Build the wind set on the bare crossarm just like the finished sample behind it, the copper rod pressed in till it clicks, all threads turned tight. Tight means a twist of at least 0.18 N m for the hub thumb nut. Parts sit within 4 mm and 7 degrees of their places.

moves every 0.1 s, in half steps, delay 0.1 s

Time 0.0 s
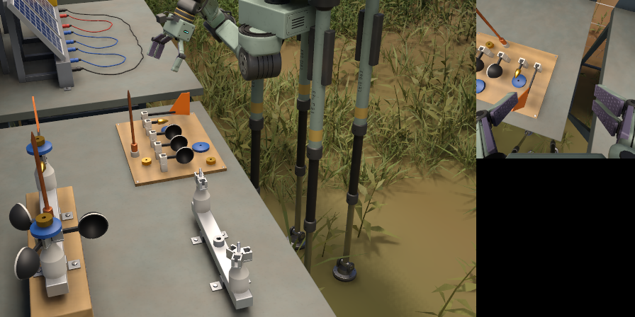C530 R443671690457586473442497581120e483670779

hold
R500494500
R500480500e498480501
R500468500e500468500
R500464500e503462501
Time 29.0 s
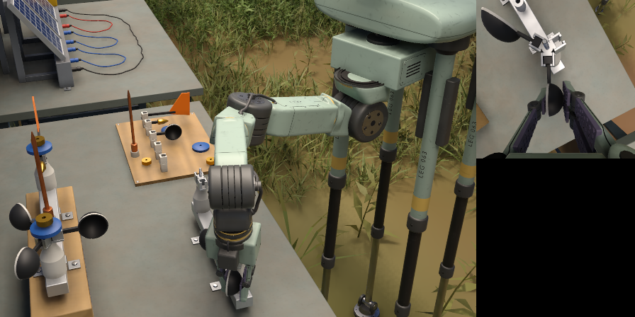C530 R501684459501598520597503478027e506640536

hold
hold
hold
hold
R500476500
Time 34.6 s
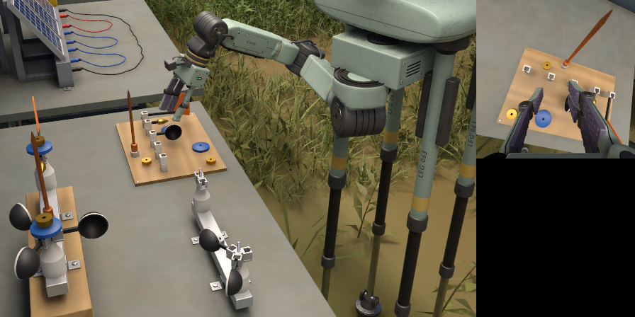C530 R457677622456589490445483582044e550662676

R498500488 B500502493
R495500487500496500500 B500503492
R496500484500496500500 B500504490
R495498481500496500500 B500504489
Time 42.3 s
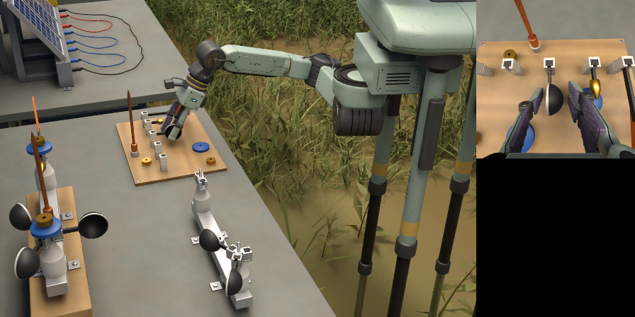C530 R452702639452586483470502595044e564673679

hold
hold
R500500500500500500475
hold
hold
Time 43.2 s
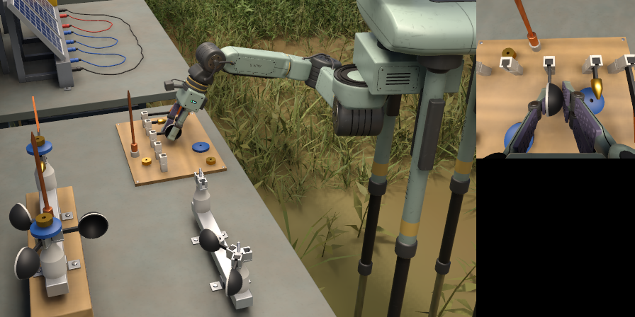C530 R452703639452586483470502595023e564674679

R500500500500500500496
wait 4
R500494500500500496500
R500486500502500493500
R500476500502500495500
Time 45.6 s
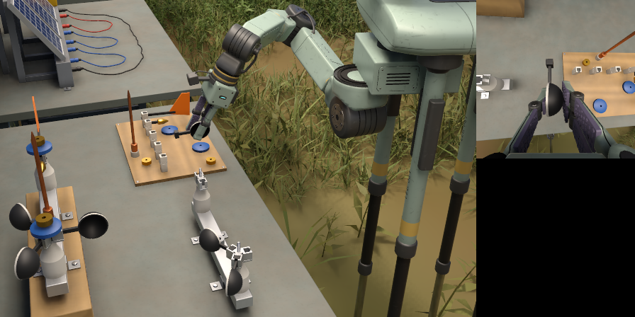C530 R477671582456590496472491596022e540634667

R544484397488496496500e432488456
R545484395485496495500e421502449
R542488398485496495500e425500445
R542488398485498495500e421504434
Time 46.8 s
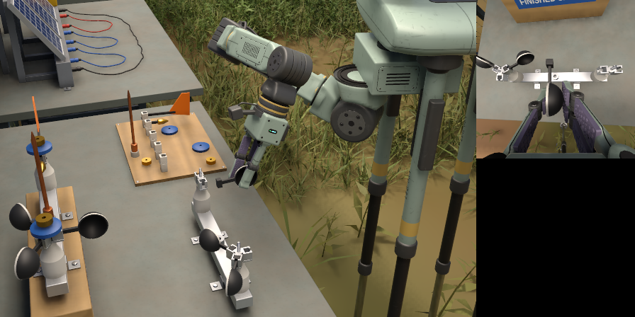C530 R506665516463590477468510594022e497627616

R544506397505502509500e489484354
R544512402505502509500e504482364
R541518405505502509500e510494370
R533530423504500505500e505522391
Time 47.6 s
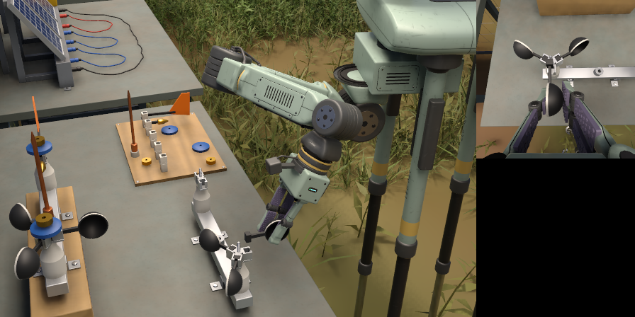C530 R519675484455588485470501595022e495626568

hold
hold
hold
R498504501
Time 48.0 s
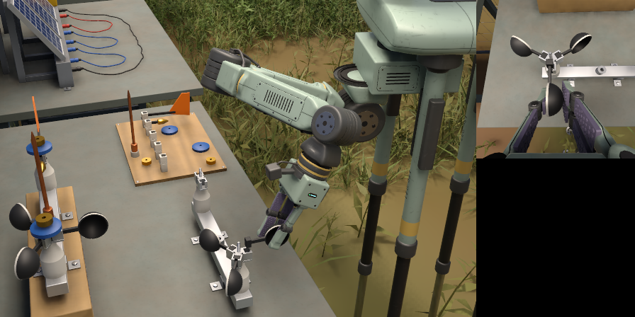C530 R519677485456588484470502595022e495628568

R496508501499498503500
R496510501
R498508501
R500510500
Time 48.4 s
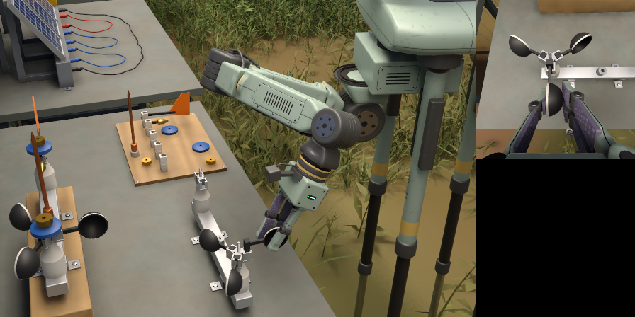C530 R519678485455588483469502595022e494628569

R500512500
hold
R500504500
hold
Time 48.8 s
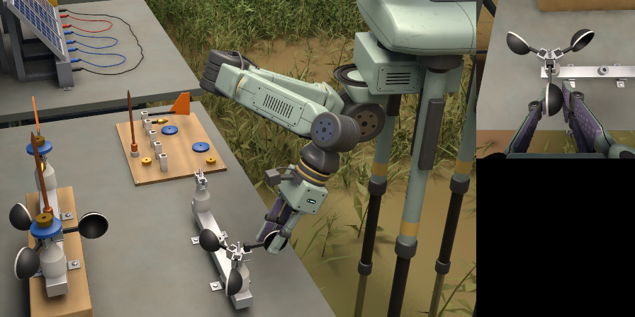C530 R519680485455588483469502595022e494629569

hold
R500508500
R500516500
R500518500
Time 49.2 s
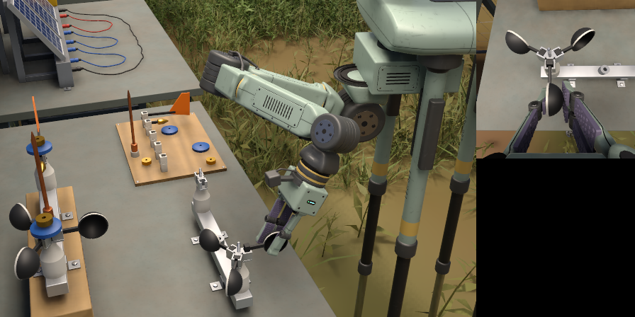C530 R519681485455588484469502595022e494629569

R502512499
R502508499
R500504500500500500518
hold
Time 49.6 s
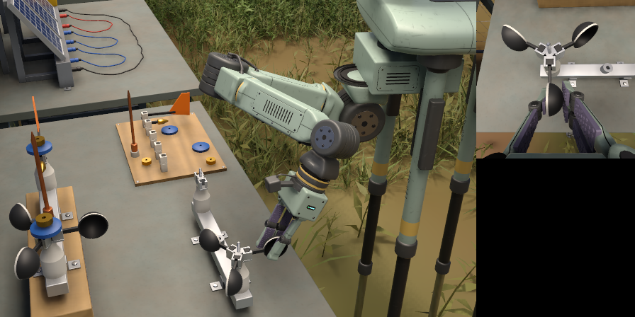C530 R519684485455588483469502595022e493630568

hold
hold
hold
hold
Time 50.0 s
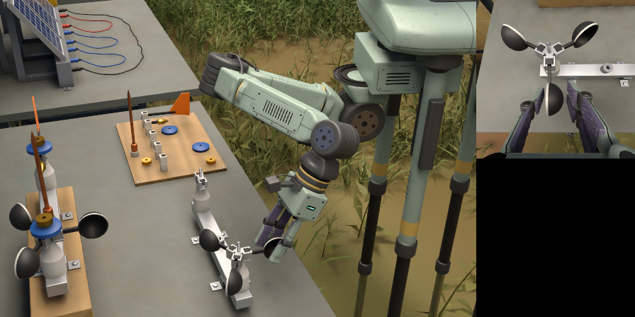C530 R519684485455588483469502595040e493630568

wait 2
R500478500
R501452502
R497430510
R492424524499498498500
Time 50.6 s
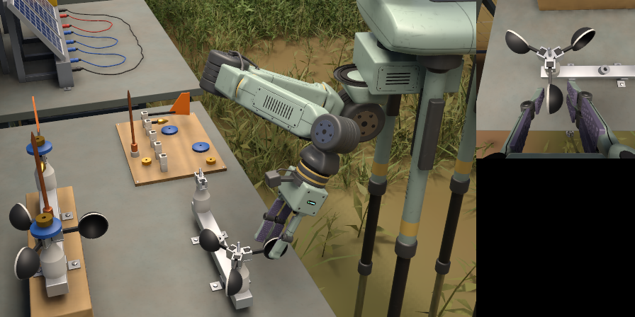C530 R519679485455588483469502595040e494628569

R481444557500494496500e489498566
R472468588502488493500
R467490603503484490500
R465502605502480489524
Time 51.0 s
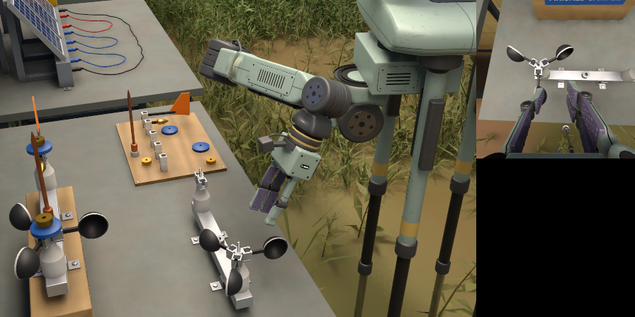C530 R515667496458589481465503593040e492627583

R466510607501480491500e495548643
R466512607502480495500e514536642
R467514609506480500500e533522642
R466516607508482503500e545520639
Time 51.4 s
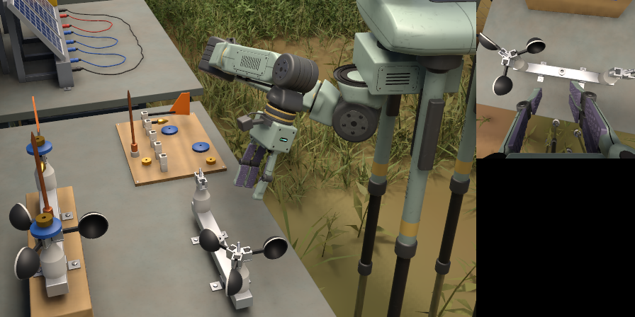C530 R508668518466591476452505587053e491636611

R466518607509482507500
R464520608512484510500e557532615
R463522606517484511500e569518607
R464522608520484512500
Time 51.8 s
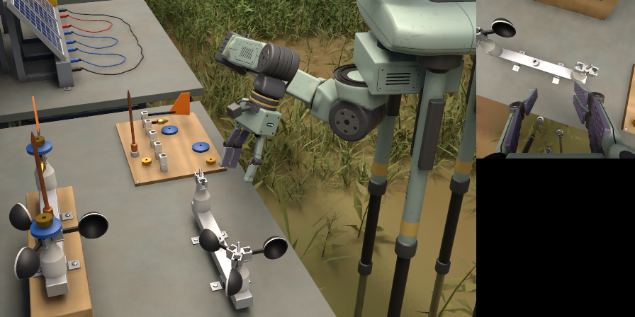C530 R501672541465591477440497580064e502642639

R467522605521486511500e575518585
R465524605523486509500e585512583
R466524607526486505500e580516570
R468526606523484500500e582516558
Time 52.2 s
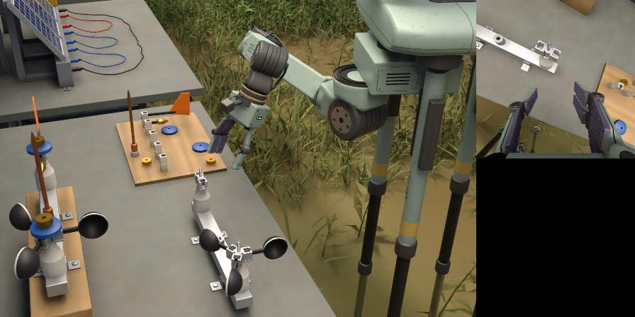C530 R494677563460591486433481572064e519647658

R467528605523484493500e586508557
R467528605522484490500e575514544
R468528602518482485500e569508534
R467530605516482479500e567498530
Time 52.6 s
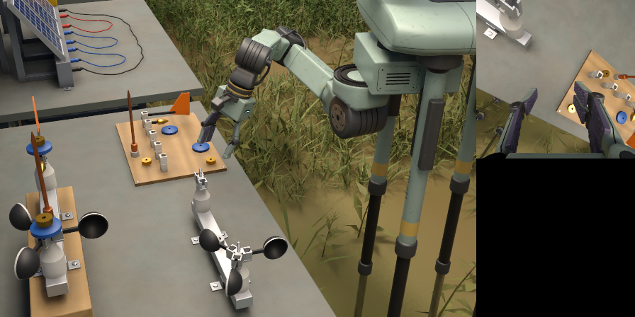C530 R487682585465593496424474559064e536650670

R469532604512482476500
R470534601509480473500e534500511
R470536599504480471500e528488506
R472534594502482471500e517490504
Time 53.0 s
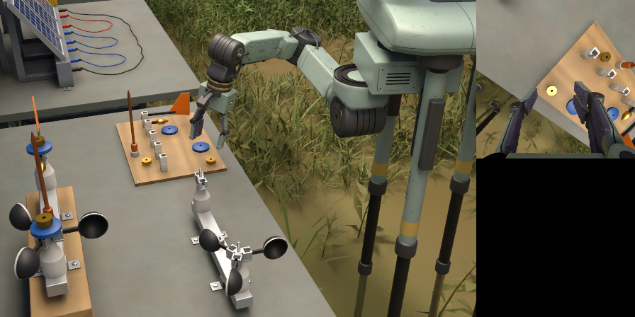C530 R480689607482598501413484546064e547652675

R478534581500486478500e511484500
R479534568501490485500e508482499
R484530549502494493500
R489526532501496497500
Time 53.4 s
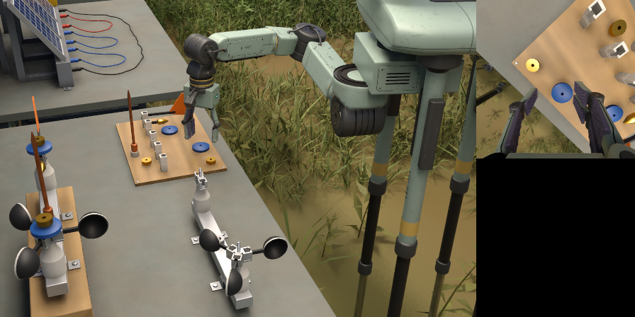C530 R475697625499600499407499536064e550649675

R495516515
hold
hold
hold
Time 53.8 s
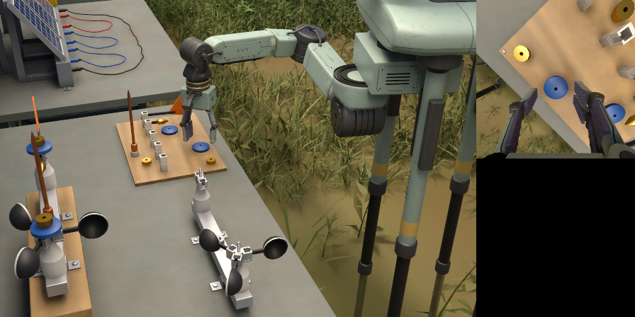C530 R474700629500600499406501535064e551650676

hold
R497510499
R497520499
R498528501
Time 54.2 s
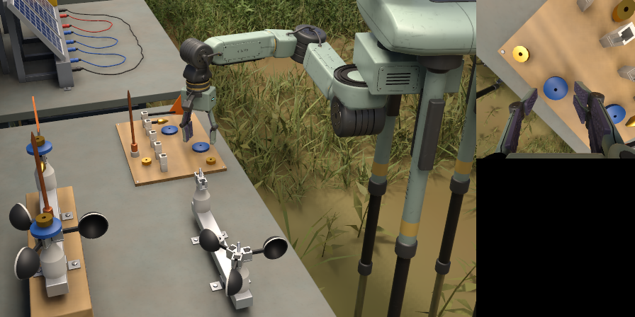C530 R474701629500600500406500535064e551650676

R500526500
R502520499
R500512500
hold
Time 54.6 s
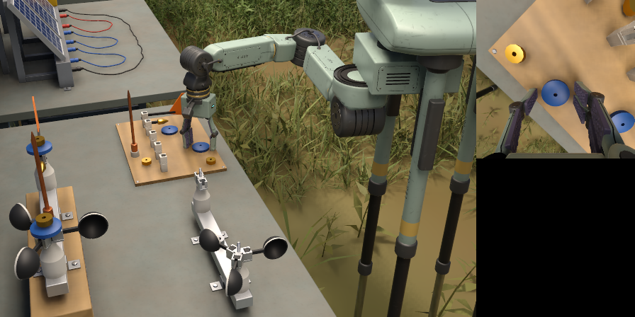C530 R474706629500600500406500535064e551653676

hold
R500500500501500502476
hold
R500500500500500500500
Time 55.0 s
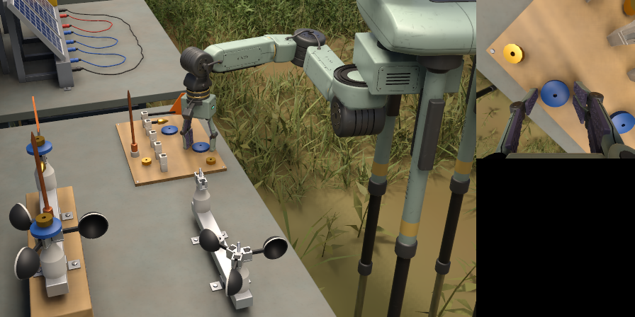C530 R474707629500600500406500535060e551653676

hold
R500500500
hold
hold
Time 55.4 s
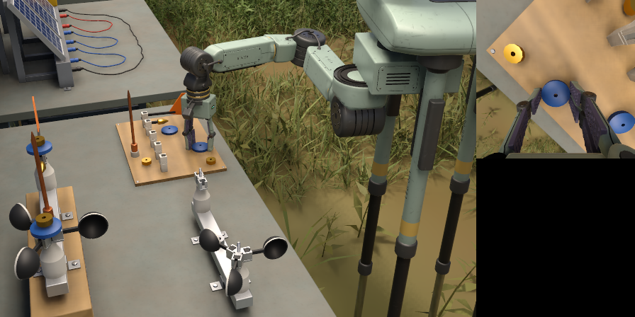C530 R474706629500600500406500535048e551653676

hold
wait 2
R501476497
R501452491
R504438466501496504500
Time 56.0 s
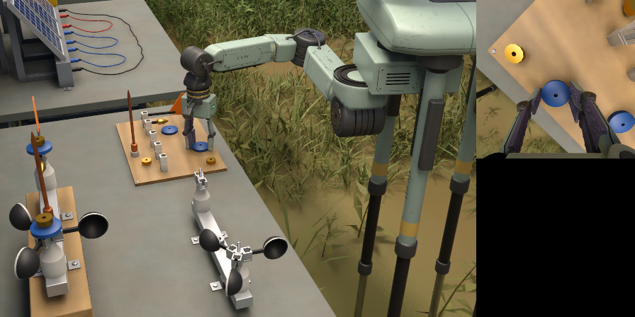C530 R474705629500600500406500535048e551652676

R509436441502492506500
R513436416505486513500
R515444404505482519500
R516450395504478526500
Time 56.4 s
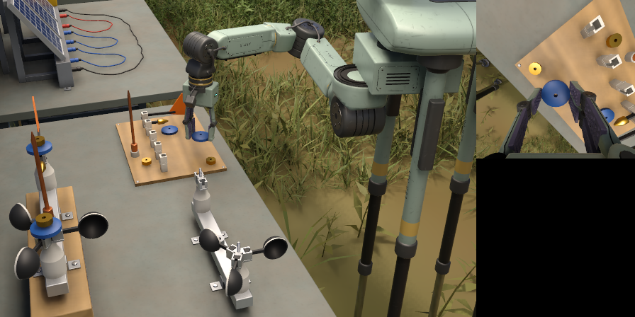C530 R475691618494600502405494530048e548644674

R517452393502478527500
R517456393500478528500
R517460393497478525500
R516464391493478522500
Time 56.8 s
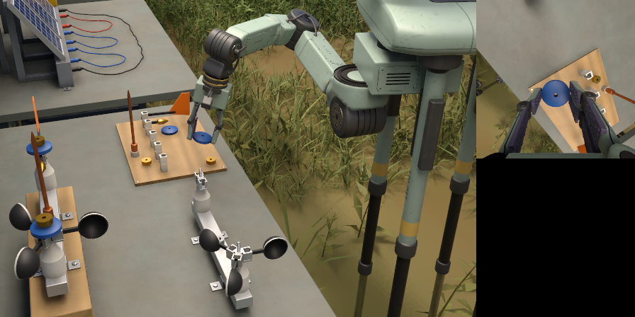C530 R479681596474597502404474514048e542637670

R517464387493478520500
R517466387491478516500
R517468388492478512500
R517470388491478505500e421496445
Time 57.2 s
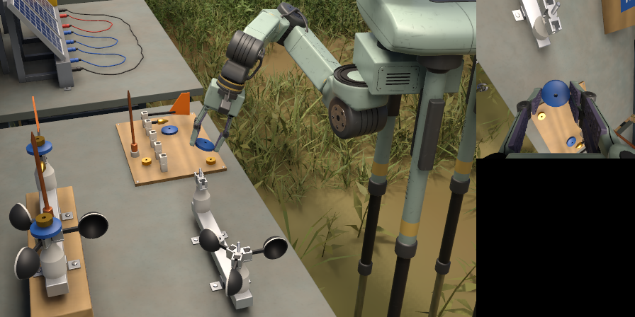C530 R483674572461592494408461500048e532631662

R519472388492478501500e408510433
R519474388494478496500e412502420
R521474387498478490500e410502404
R520476385503476486500e415498391
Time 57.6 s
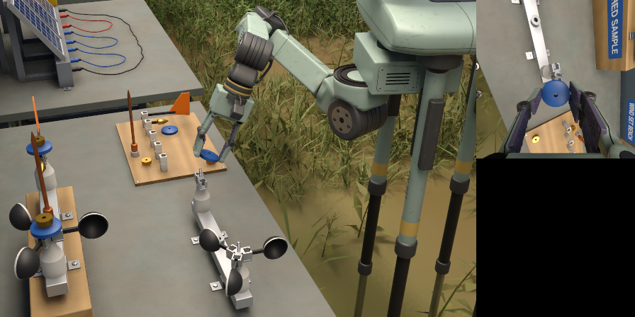C530 R486667549461591483409459488048e515629648

R519480388505478485500e434484388
R521480387508478482500e445478378
R523482386512478480500e442500366
R521486387516478479500e452506353
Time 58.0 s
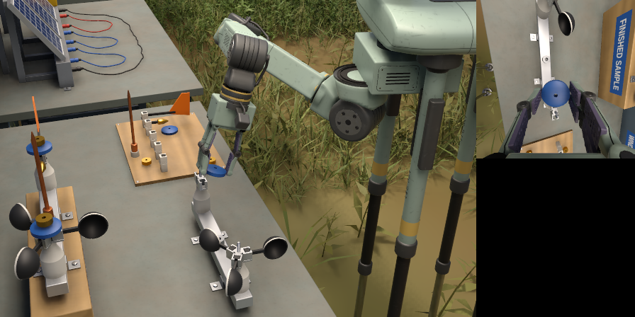C530 R491663525476595482409471472048e499626623

R522490389518480480500e471496352
R524492388519480482500
R521498393518480485500
R517508406513484489500
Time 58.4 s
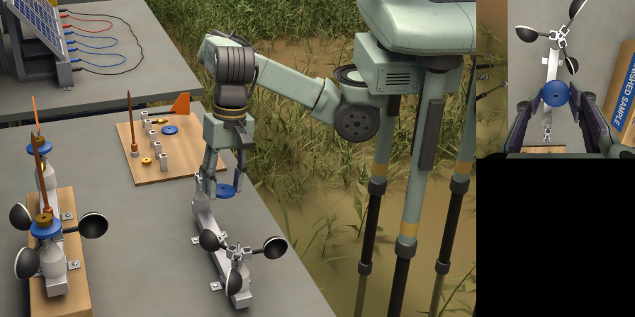C530 R496660501493599493411490455048e492626592

R513518422508488493500
R510526447
R506528470500498500500
R501520487
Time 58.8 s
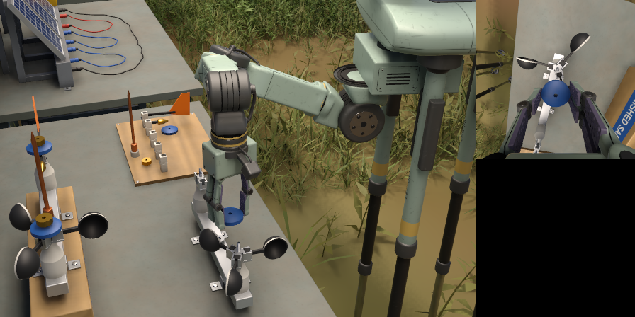C530 R499663484500600500415500447048e494627571

hold
hold
hold
hold
R506504489
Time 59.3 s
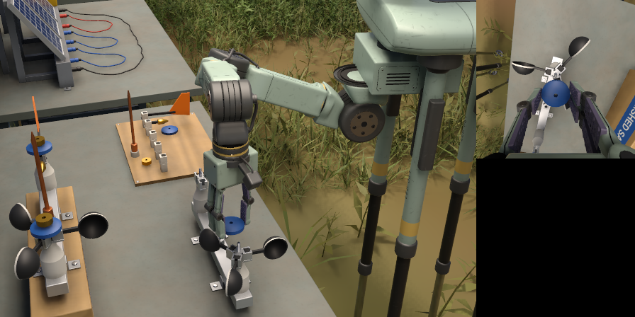C530 R499666482500600500415499447048e494628570

R515508477
R517516472
R516520475
R509516484
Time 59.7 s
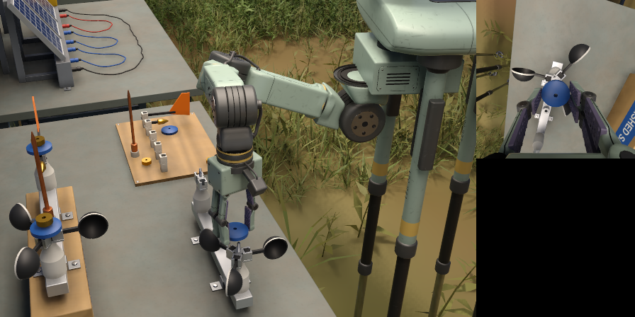C530 R501668479500600500415500447048e495629566

R504510494
R500510500
R500512500
R500510500
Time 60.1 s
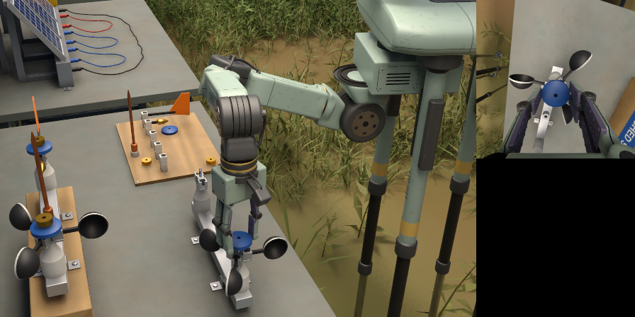C530 R503670477500600500415499447048e495630564

hold
hold
hold
R500508500
R500516500
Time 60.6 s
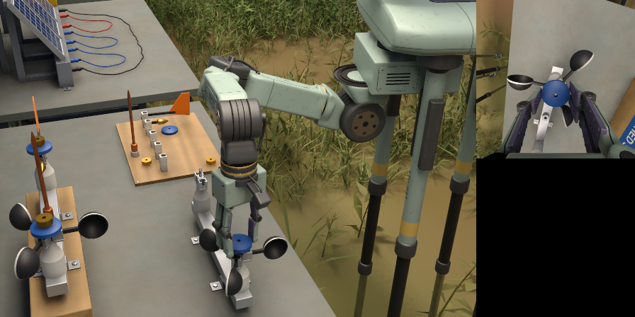C530 R503672477500600500415499447048e494631565

R500518500
R500514500
R500510500
R500506500500500500511
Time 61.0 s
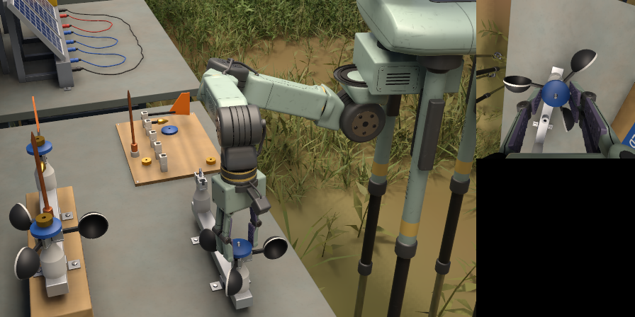C530 R503675477500600500415500447048e494632565

hold
hold
hold
hold
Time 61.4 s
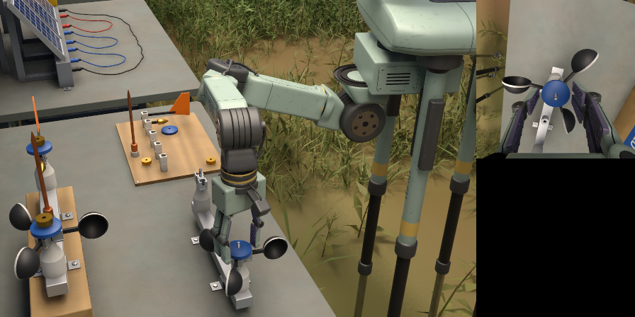C530 R503676477500600500415500447059e493632565

hold
R500476500
R500452504
R496440529498496501500
R489448560495492504500
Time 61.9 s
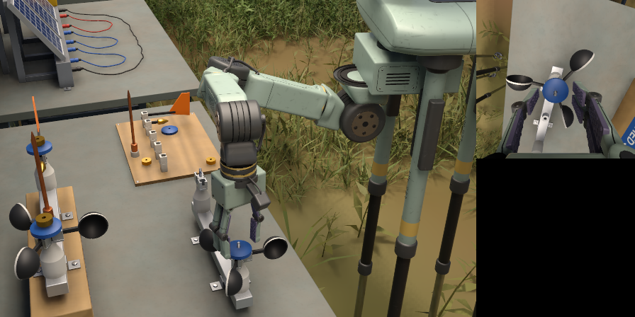C530 R503671477500600500415500447059e494630565

R484464587489486511500
R482482605485482516483
R481498612483480522500
R479506613481478524500
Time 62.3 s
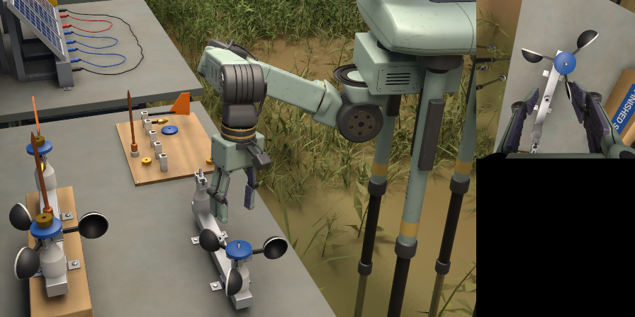C530 R500663493493599492421489440059e492627585

R479510613485476527500e504538646
R480512610491478527500e514542632
R479518613498480529500e525542627
R481520612504480526500e534544616
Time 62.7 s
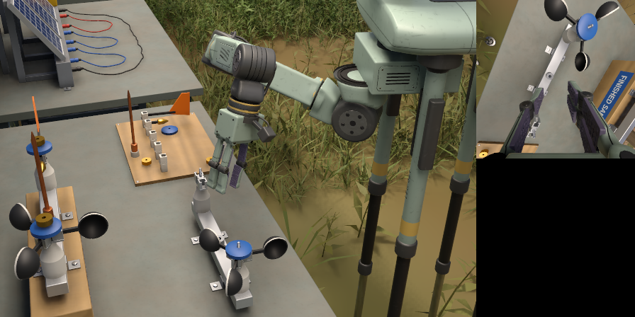C530 R496665517476594478436467430042e493634616

R481522612510480522500
R479524613515482518500
R481526612520482512500e568512600
R481528612524482506500e574506592
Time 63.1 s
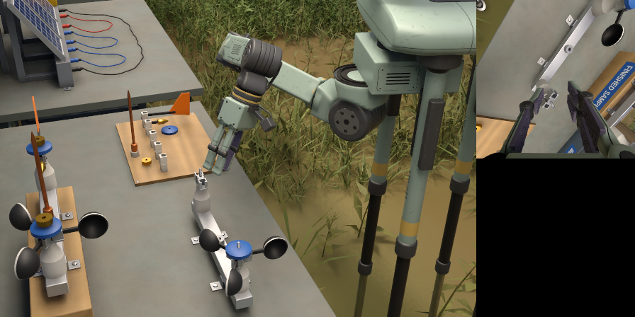C530 R492669541463590478453461421042e502643639

R482530614527482498500e579498583
R483534612527482492500e577502571
R483536612527482486500e570508561
R486536608524480480500e571498550
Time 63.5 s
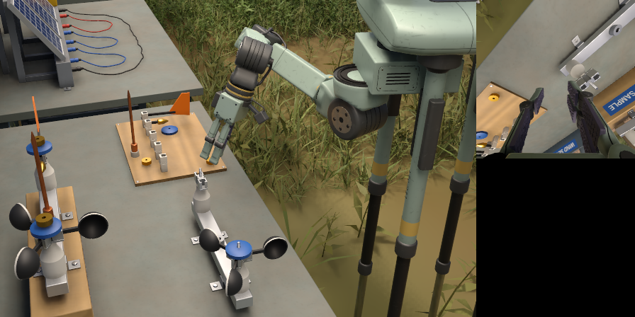C530 R488675565465593489465476409042e519644658

R485538606520478475500e566502543
R487542606516478470500e563496536
R487548606512478470500e560502533
R486550597506480472500e555494526
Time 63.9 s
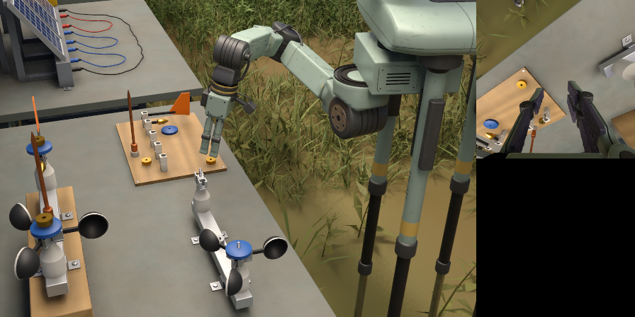C530 R485684587483599499477495403042e533645668

R488550582503482480500e542506520
R490548564501486487500e531520518
R493546543
R497538525501496497500
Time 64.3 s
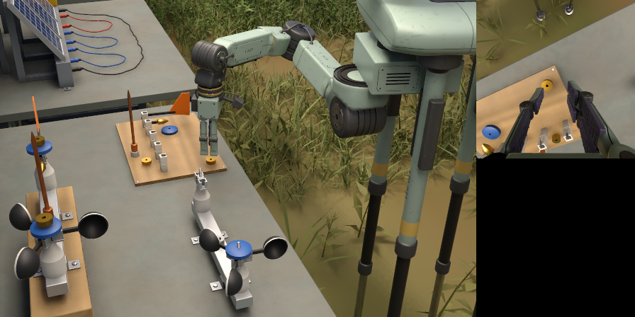C530 R482694605499600500490500401042e542647672

R499522509
hold
hold
hold
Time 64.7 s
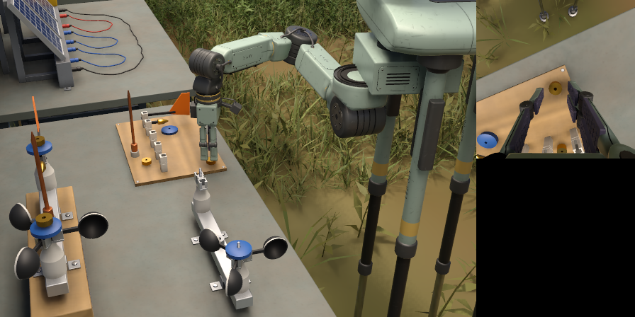C530 R482700608500600500492500400042e544650673

R500510500
R502522499
R502528499
R502526499
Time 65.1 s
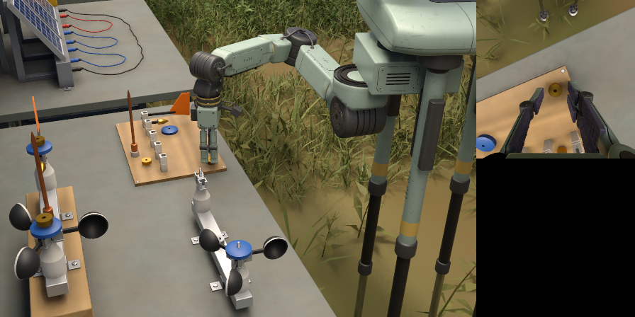C530 R482702608500600500492500400042e544651674

R500518500
R500510500
R500504500
R500502500
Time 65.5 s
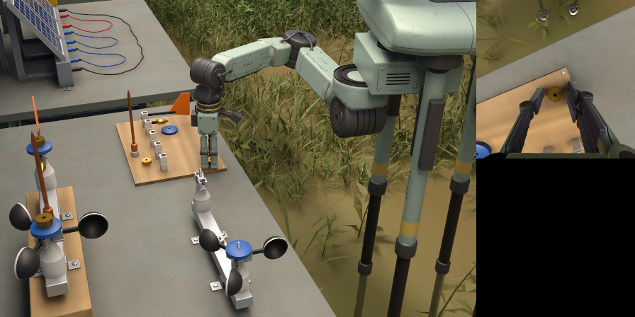C530 R482706608500600500492500400042e544653674

R500500500500500500476
R500500500
hold
hold
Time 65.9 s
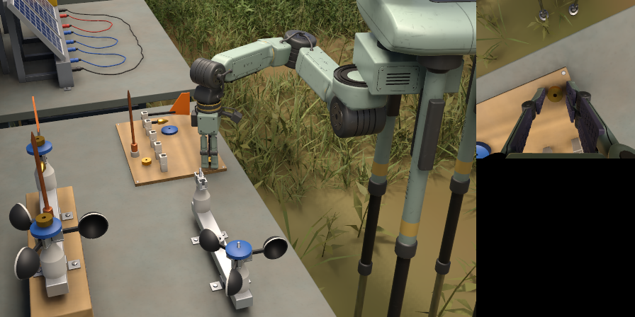C530 R482706608500600500492500400034e544654674

hold
hold
hold
R500500500500500500493
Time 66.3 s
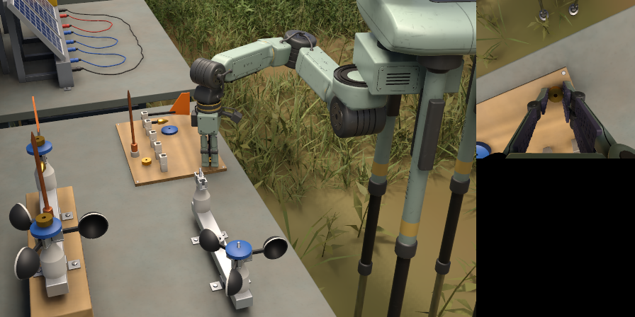C530 R482706608500600500492500400024e544654674

R500500500500500500504
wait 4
R499478498
R501454491
R504438471501494504500
R508438448500486506500
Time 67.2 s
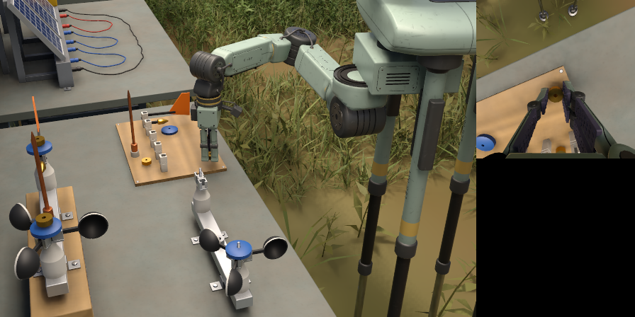C530 R482700607500600500492500400024e543651673

R510440430501478513500
R509446422501474519500
R511452417500470523500
R511460417500470523500
